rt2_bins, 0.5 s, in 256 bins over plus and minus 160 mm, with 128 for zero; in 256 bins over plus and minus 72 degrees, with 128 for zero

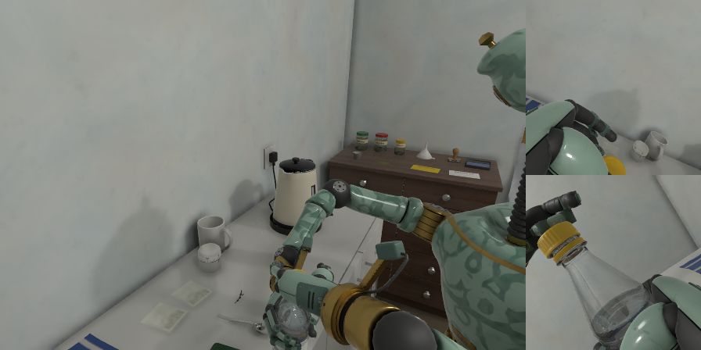R 475 12 134, -30 95 -13, 95 31 4, 19, tips 11 23 100, 13 57 102, 2 52 102. L 477 -7 251, -34 -89 -31, -93 36 0, 33, tips 13 -8 105, 13 -71 105, 5 -37 63. Camera 634 384 552, -23 -91 -34, -97 25 -1

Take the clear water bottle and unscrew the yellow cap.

0 127 128 128 128 128 128 240 127 129 127 128 128 128 128 129 129 129 129 115 128 128 131 163 128 125 128 128 131 128 128 128 128
